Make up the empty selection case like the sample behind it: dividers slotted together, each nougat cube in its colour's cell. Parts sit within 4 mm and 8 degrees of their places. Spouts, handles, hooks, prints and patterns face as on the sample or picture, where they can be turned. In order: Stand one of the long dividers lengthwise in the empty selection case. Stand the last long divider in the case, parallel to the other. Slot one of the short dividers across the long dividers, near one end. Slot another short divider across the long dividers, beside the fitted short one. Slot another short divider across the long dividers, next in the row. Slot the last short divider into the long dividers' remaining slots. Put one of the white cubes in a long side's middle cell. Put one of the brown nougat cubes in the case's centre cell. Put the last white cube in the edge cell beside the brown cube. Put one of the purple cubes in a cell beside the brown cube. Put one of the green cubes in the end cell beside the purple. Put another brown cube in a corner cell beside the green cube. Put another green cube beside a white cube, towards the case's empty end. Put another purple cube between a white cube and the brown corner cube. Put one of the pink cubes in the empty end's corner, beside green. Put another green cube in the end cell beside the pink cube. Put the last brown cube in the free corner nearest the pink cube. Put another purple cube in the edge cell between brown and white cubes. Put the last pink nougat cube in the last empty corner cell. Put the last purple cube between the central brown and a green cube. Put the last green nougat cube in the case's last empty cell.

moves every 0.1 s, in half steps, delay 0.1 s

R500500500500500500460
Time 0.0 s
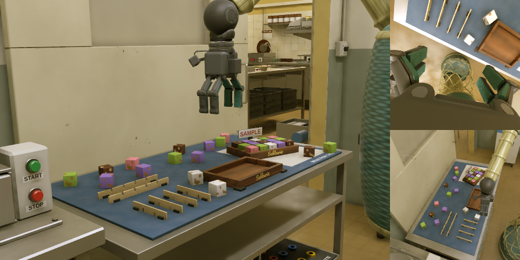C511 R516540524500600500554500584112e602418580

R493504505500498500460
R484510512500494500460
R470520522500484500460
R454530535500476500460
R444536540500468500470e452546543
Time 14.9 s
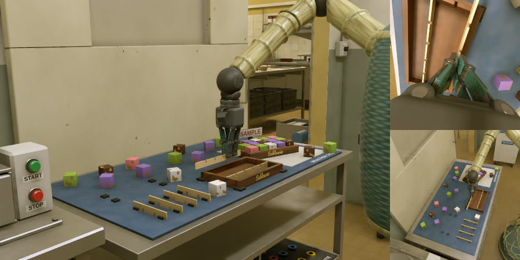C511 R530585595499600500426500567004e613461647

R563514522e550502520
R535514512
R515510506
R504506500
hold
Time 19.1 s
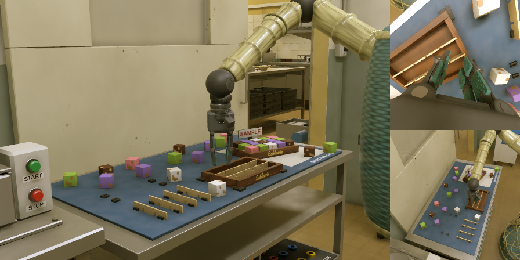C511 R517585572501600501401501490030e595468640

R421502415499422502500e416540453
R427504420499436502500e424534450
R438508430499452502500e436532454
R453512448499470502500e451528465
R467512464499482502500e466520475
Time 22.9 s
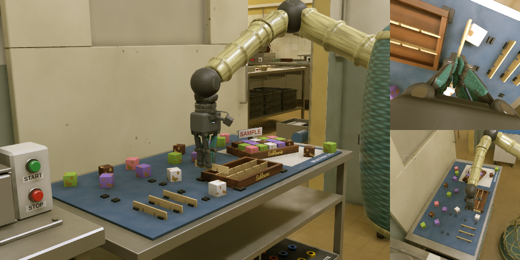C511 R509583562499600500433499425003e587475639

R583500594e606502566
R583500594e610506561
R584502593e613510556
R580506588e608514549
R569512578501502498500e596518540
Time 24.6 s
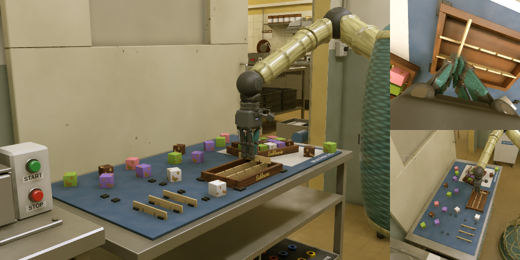C511 R544588602500600500433500426003e634481665

R503506499508500506500
R501508498504500505500
R500508496
R504508497
R503510499497500496500
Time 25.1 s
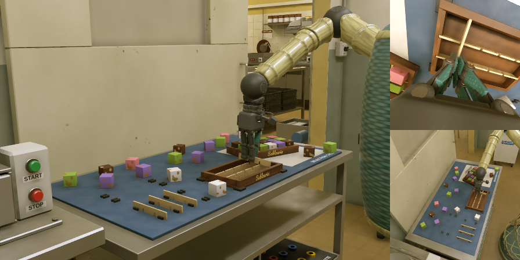C511 R544590602495600504433500425003e634480664

R500512500495500493500
R497518501495500493500
R497522501496500495500
R497520501e493520505
R499518502e495516504
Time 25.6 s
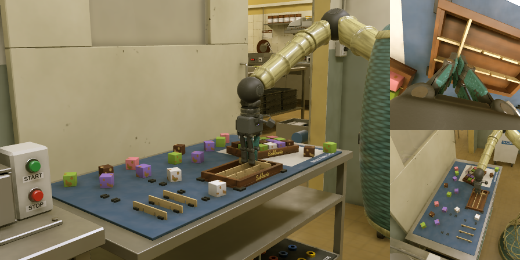C511 R544593602500600500433500425003e632482665

R499512502
R500504500500500500500
hold
hold
R500502500500500500510
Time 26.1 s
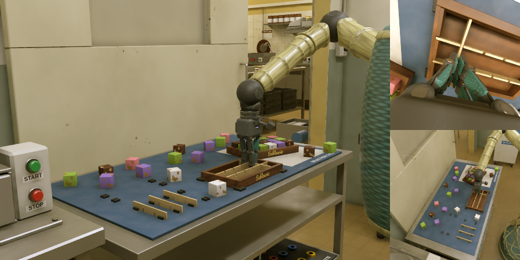C511 R544595602500600500434500425003e631484665

R500502500500500500509
hold
hold
hold
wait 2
R498486499
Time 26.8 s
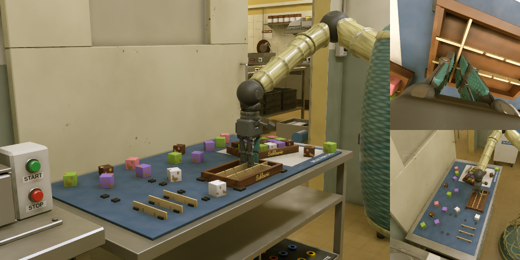C511 R544595602500600500434500425015e631484665

R496470495500500500515
R479458475
R459456453e452472475
R438466430e420478464
R425482415e396482453
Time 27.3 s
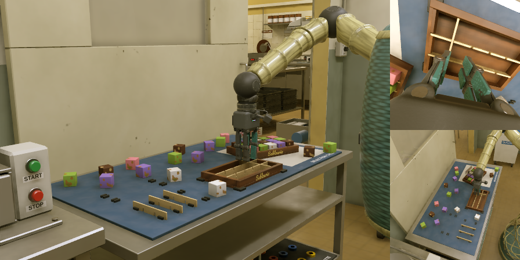C511 R539587597500600500433500425030e627479662

R419492409e386486446
R419498406e388494442
R419500406e393498438
R419502409e399502435
R418500408499502502500e404506433
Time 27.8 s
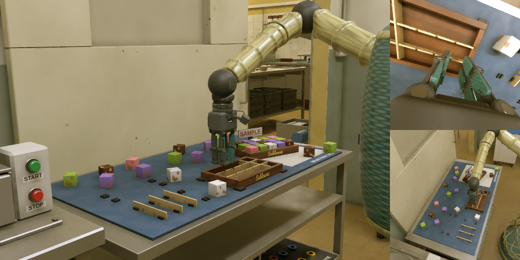C511 R518585572501600500434501425030e597476647

R418500408e408508430
R419500409e413510426
R421502410e418514424
R425504415e427518429
R433508426e436520434
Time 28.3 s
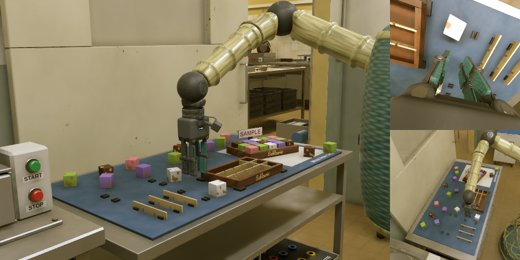C511 R496585547501600500433501426030e572478626

R449510443e452518449
R466514461e467516464
R483512482e483510482
R491508495e494506494
R498504499
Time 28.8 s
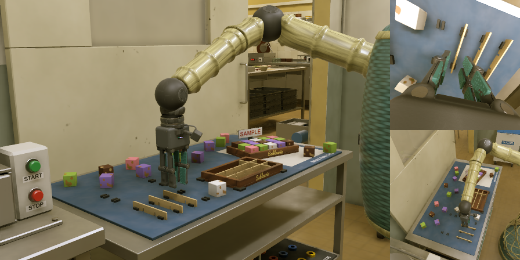C511 R484588533500600500433500426030e560483614

hold
hold
hold
hold
R500512500
R500524500500498500500
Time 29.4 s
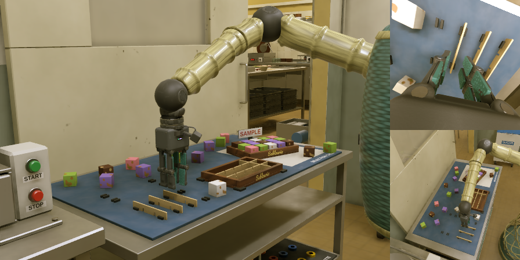C511 R484588533500600500433500426030e560483613

R500534500
R500536500
R500528500e491520500
R500518500
hold
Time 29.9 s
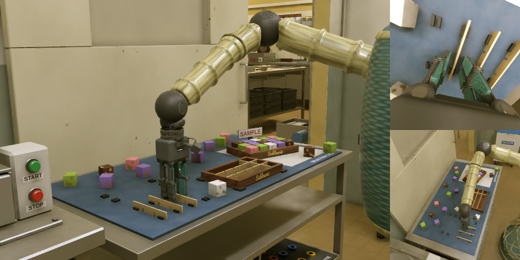C511 R484596533500600500434500425030e558487613

hold
R500500500500500500470
hold
hold
hold
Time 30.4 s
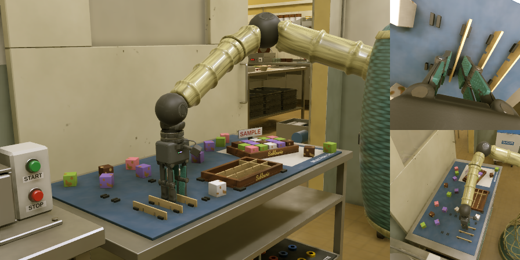C511 R483598533500600500434500425018e557488613

hold
hold
R501504498
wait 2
R502490501
R506474506
R522454523
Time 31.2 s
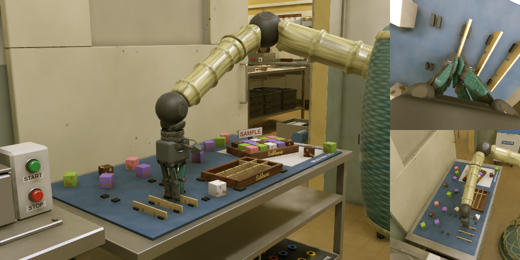C511 R484596533500600500433500425003e558487613

R542442545e550464547
R561452569e568468568
R574472587e579472576
R581488594e585480579
R584494593e589488579
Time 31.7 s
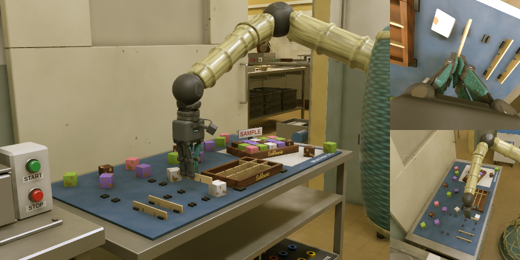C511 R496585548499600500434499425003e573478627

R583500594e592492574
R583500594e596494570
R583500594e600500567
R581502594e604504565
R578504587e600508556
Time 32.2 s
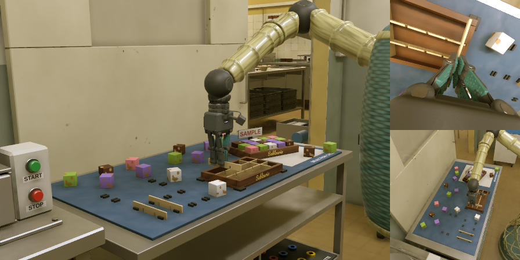C511 R519584574499600499434499425003e599476648

R569508578e593510547
R554510561e571514536
R535512541
R518514521
R507510508
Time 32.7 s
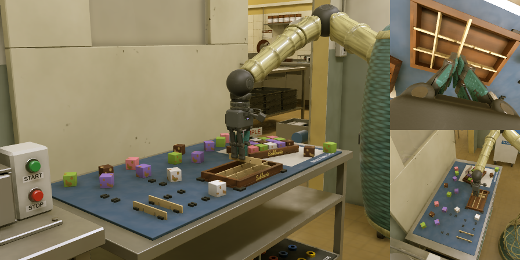C511 R535587593499600499434499425003e622479660

hold
R500502500
hold
R500500500
hold
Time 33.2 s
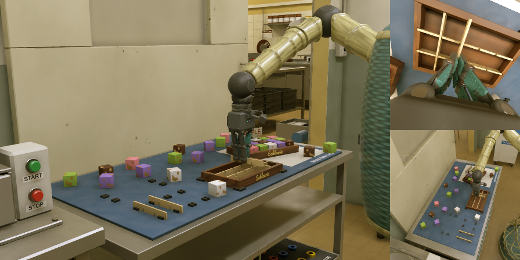C511 R536588594500600500434500425003e622479661

hold
R500500500504500505500
R501502498507502508500
R502506496508500506500
R501508498504500505500
R501508498
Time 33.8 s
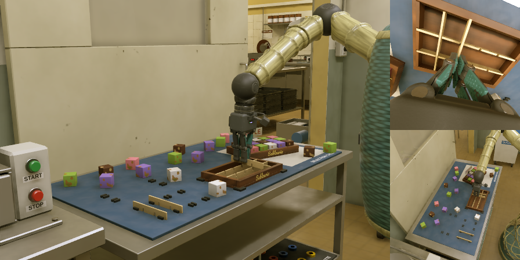C511 R536589594495600504433500425003e622478660

R504506497500500500500
R503508499497500496500
R500512500494500494500
R497518501494500494500
R497522501497500496500
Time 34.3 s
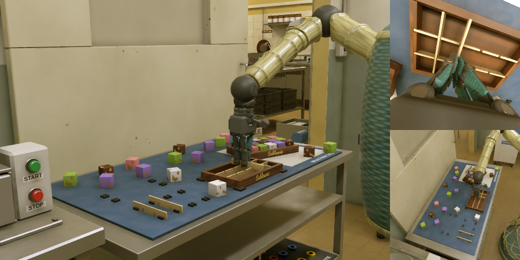C511 R537592594498600501433499426003e622479660

R499520502499500497500
R500516500499500497500
R500510500
hold
hold
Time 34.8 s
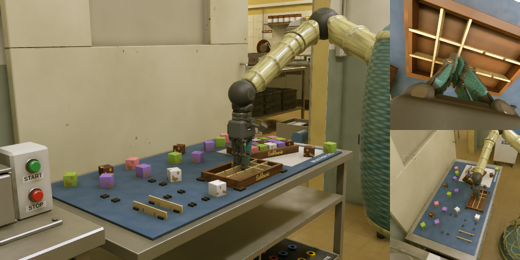C511 R536595594500600500433500426003e619481661

R500504500500500500510
R500502500500500500509e503508504
hold
hold
R498498499
